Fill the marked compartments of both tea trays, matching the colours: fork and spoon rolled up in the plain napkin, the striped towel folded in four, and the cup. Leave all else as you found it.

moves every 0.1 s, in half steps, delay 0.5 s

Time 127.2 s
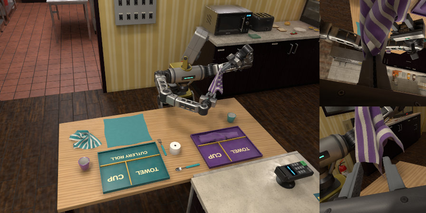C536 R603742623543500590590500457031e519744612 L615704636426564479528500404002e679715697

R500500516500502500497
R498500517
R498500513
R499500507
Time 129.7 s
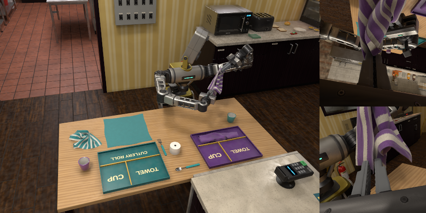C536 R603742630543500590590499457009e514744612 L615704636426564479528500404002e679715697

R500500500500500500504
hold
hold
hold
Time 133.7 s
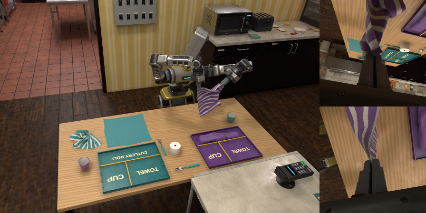C536 R576730615517598505529500404002e501690640 L616730627432571480529500404002e682723695

hold
hold
hold
hold
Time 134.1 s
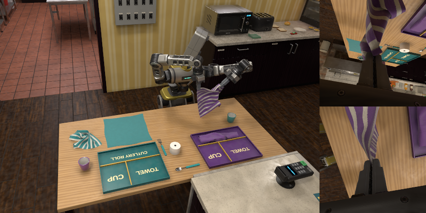C536 R576730615517598505529500404002e502690640 L616730627432571480529500404002e682723695

hold
hold
hold
hold
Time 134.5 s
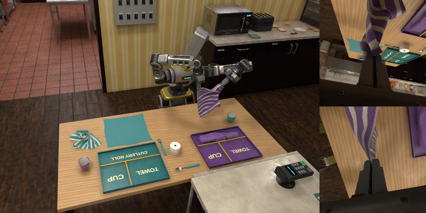C536 R576730615517598505529500404002e502690640 L616730627432571480529500404002e682723695

hold
hold
hold
hold
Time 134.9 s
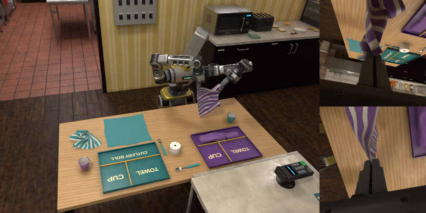C536 R576730615517598505529500404002e502690640 L616730627432571480529500404002e682723695

R500500496 L499502494
R498502488 L498504488
R493504476 L496506477501500497500
R491504468 L497508470
R489504465 L495510466503498496500
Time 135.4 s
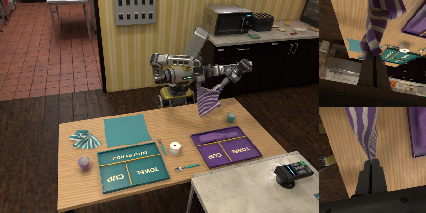C536 R576730615517598505529500404002e502690640 L616730627432571480529500404002e682723695

R490506462e507506492 L496510463502498495500
R490506462 L495508462
R490506462 L495508462501500497500e482492471
R492506461 L495510462501500497500e481490474
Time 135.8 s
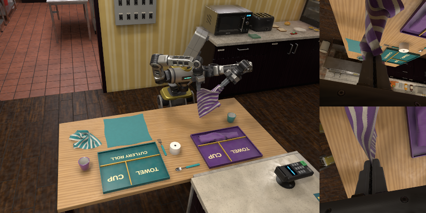C536 R575731610517598505529500404002e502692638 L615731622433572480529500404002e681723692

R492504461 L495510462500500496500
R490504462 L496510463
R490506462 L496510463500500496500
R492510470 L495512471
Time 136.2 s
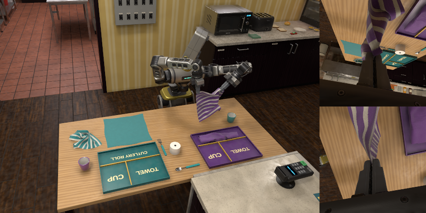C536 R572732602517598505529500404002e503694636 L614733614435574481529501404002e677721685

R491514480 L494516481501498497500
R493520495 L495522496
R494526506 L495526507
R496530514 L496530514
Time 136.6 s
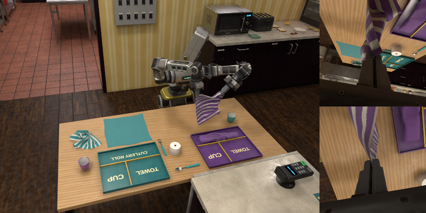C536 R571733593517598505529500404002e506696633 L613736606437576481529500404002e672720679

R494530517 L495530516
R495530519 L495532519e513506515
R495530519497500499500 L495530519499500498500
R493530525e474494510 L495528524496500497500
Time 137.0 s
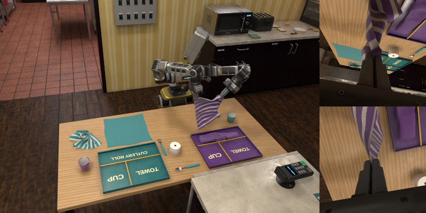C536 R569737591517598505529500404002e504698631 L612740604439577481529500404002e672722677

R491528528495500498500 L492528527495500496500
R492526530494500497500 L492528530495500496500
R492526530494500497500 L491528533494500494500
R490526531492500498500 L491528533494500494500
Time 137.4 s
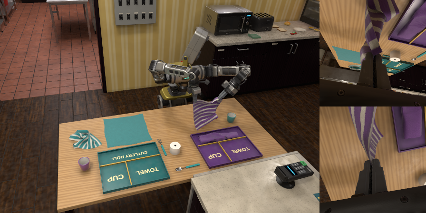C536 R568743595517598505529500404002e498699632 L611746608439577481530500404002e675724681

R491526533492500498500 L491526533494500494500
R491526533494500497500 L491526533494500494500
R491528533495500498500 L493526532494500494500
R490528531493500499500 L492528530494500494500
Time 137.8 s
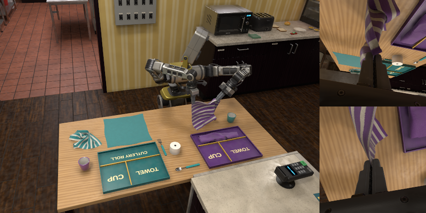C536 R566749601518598501529495404002e491698634 L609752614441578478530495405002e679726686

R490528531493500499500 L490528531494500494500
R491526533494500497500e475510505 L491524533494500494500e508498523
R491522533494500497500e476512502 L491522533494500494500
R489520534 L489522534496500493500
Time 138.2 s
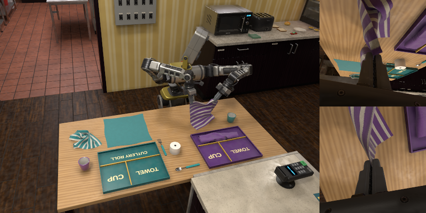C536 R564755608520598495529489405002e485698637 L607758621445579474529489405002e682727691

R489518534497500499500 L490520535499498494500
R489516534 L492516534500498496500
R490516535498500501500e487506505 L490514535500500496500
R490516535498500501500e486512499 L490516535499500494500
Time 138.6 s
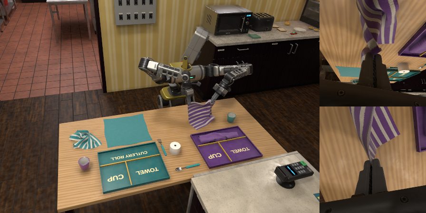C536 R562762616522597489528483406002e480699639 L605765629449581470529483406002e684727695

R490516535497500499500e487510501 L489516534499498494500
R491514533 L491514533500498496500
R492512530 L493514532500500496500
R494510522 L495510524500500496500
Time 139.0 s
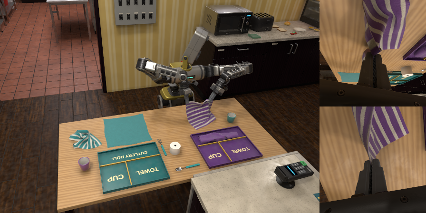C536 R560765622522597488528482406002e477700640 L603768635452582469529481406002e685727698

R494508515 L494506515
R498504508 L497504506
R499500503497500499500
hold
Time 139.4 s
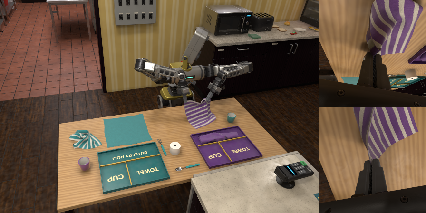C536 R557768630522597486528480406002e474701641 L600771643456584468529480406002e685727700

hold
hold
hold
R503496496 L503496496
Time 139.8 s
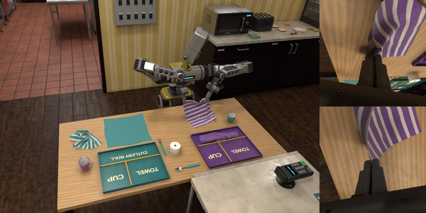C536 R557770633522596486528480406002e474701641 L599773645457585468529479406002e685727700

R504490491501500502500 L502492492
R505482484 L505486484501500502500
R506474478502500503500 L506480478502500503500
R509470475502502503500 L507476475
R510470474500502504500 L508474473502502503500e497492495
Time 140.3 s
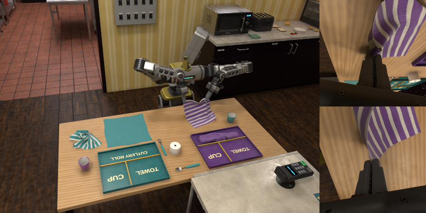C536 R557769632523596485528479406002e474701641 L600772645457585468529479406002e685727700

R508468473500500504500 L508474473500502504500e495492496
R508468473502500503500 L508476473500500504500
R509468472502500503500 L508476473502500503500
R509468472500500504500 L509476472502500503500
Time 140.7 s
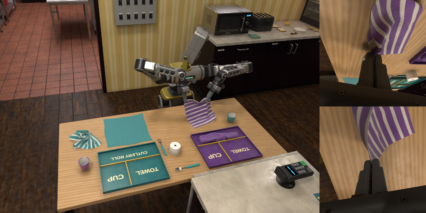C536 R558764628520597487528481406002e476700641 L601768641456584469529481406002e685726699

R509468472500502504500e521486500 L509474472500500504500
R508470473500502504500e521486500 L508474473500500504500
R508470473e521490497 L508476473502500503500
R509470472502500503500e523494496 L508476473502500503500
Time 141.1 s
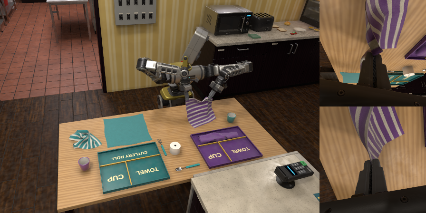C536 R560757622517598488529483406002e479699640 L603763635453583471528483406002e684725697

R508472470503500505500 L508478470502500503500
R510474469503500505500 L509480467502500503500
R511478466502502503500 L510482465503500505500
R512484464503502505500 L510484465503500505500
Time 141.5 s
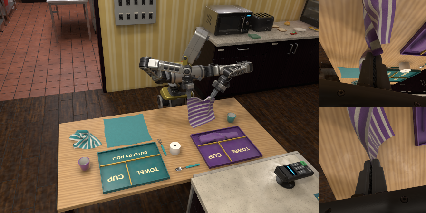C536 R562750616514598488528485405002e484696639 L605757629450582472529485405002e683724695

R511486462503500505500 L511484462503500505500
R511486462505500504500 L511486462505500504500e486494476
R511486462505500504500 L511486462505500504500e485492477
R511486462503500505500 L511486462503500505500e485496477
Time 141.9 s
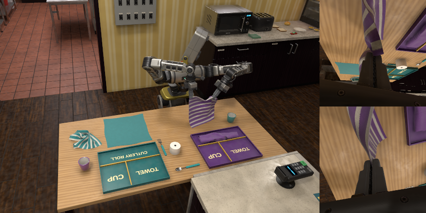C536 R564744608510599491528488405002e490696637 L607752621447581474529488405002e681724691

R511486462503500505500 L512486461503500505500
R511486462503500505500 L512484461505500504500
R512488461503502505500 L511486462505500504500
R511486462503502505500 L509486463503500505500
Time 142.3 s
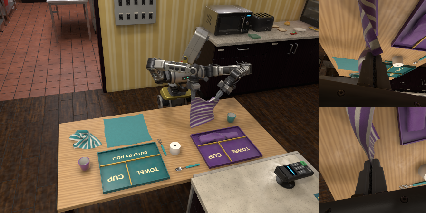C536 R567741601507600494529493405002e498696634 L609750614445580476529492405002e678723685

R510486465505500504500 L510486465503500505500
R509488467504500503500 L509488467505500504500
R509492475502500503500 L507490475
R505494484 L505494484501500502500
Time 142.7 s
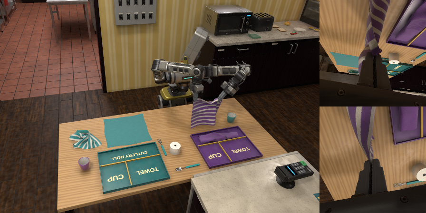C536 R570738591503600497529497404002e507698631 L612746604441578479529496404002e674723679

hold
L501500497
R500500500
hold
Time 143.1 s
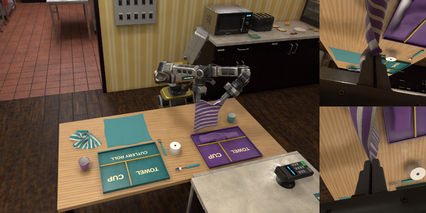C536 R571736585500600500529500404002e517701629 L614744598439577481529499404002e670724674

hold
hold
hold
hold
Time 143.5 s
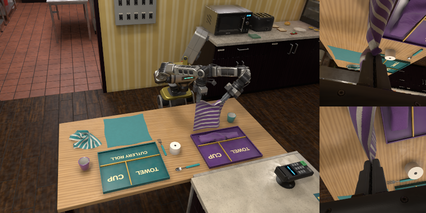C536 R571735585500600500529500404002e518701629 L614743598439577481528499404002e669724673

hold
hold
hold
hold
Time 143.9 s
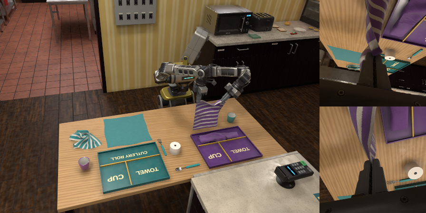C536 R571735585500600500529500404002e518701629 L614743598439577481528499404002e669724673

hold
hold
hold
hold
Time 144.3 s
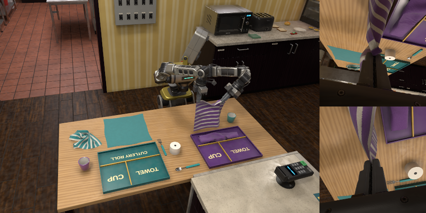C536 R571735585500600500529500404002e518701629 L614743598439577481528499404002e669724673

hold
hold
hold
hold
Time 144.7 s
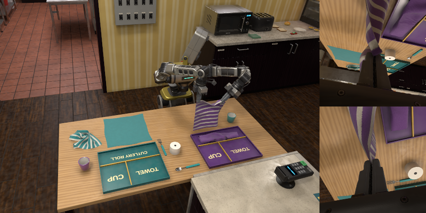C536 R571735585500600500529500404002e518701629 L614743598439577481528499404002e669724673

hold
hold
hold
hold
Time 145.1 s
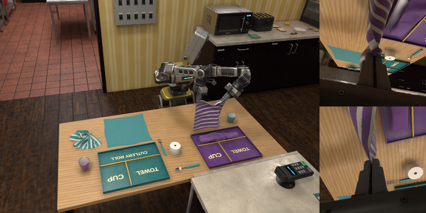C536 R571735585500600500529500404002e518701629 L614743598439577481528499404002e669724673

hold
hold
hold
hold
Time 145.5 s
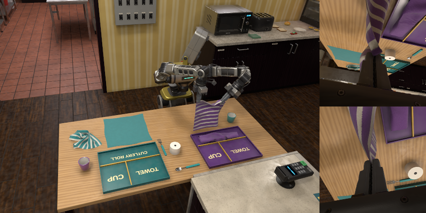C536 R571735585500600500529500404002e518701629 L614743598439577481528499404002e669724673

L499498503502504499500
R499498503 L497496504501510497500
R498494505 L497494506499518494500e484486488
R498492508 L496492509499524489500
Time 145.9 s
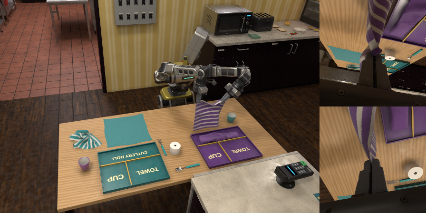C536 R571735585500600500529500404002e518701629 L614743598439577481528499404002e669724673

R496492509 L497490511499530487500
R496492509 L496492509499532487500
R497492511 L496492509499532487500
R497492511 L495492512499530487500
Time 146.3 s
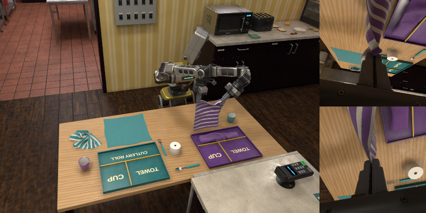C536 R571735586500600500529500404002e518701629 L614743599440579487519499402002e667723671

R497492511 L497490511498530488500
R499492510 L499490510498532488500
R499492510 L497490511499532487500
R496492509 L496490509499532487500
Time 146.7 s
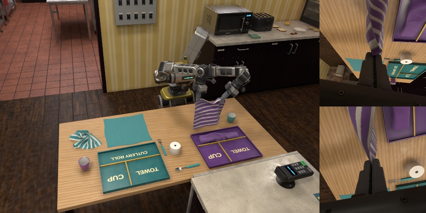C536 R571733587500600500529500404002e516699630 L613741600446584499498497400002e661720666

R496492509 L498492508499530487500
R498494508502500499500 L499492507499528489500
R499496507 L499494507500520491500e476486495
R498496505 L500496504499512494500
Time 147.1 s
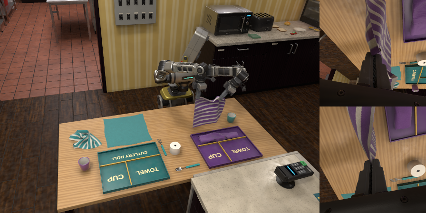C536 R570732590500600500529500404002e515698631 L612739603455589509475497403002e654717662

L499498503499506498500
L500500500
hold
hold
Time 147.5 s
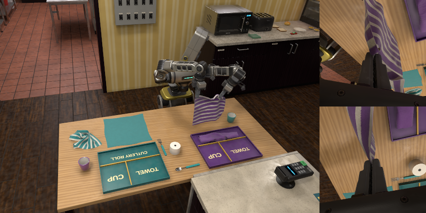C536 R570730591500600500529500404002e514697632 L612737604465592517456500410002e647715660

hold
hold
hold
hold
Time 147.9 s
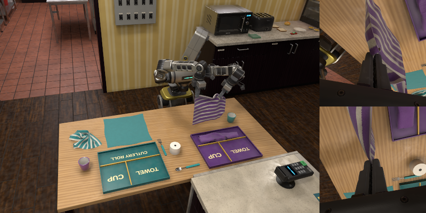C536 R569730592500600500529500404002e514697632 L612737605466593517453500412002e646714660

hold
hold
hold
hold
hold
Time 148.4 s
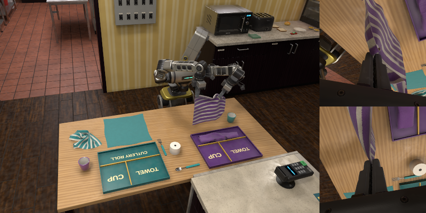C536 R569730592500600500529500404002e514697632 L612737605466593517453500411002e646714660

R501502497 L501504497
R502506495 L500508496499502498500
R502510492 L501516493
R503512489 L500522488
R505514488499500503500e512502500 L503526485
R505516488 L503526485
R504516491 L501526490
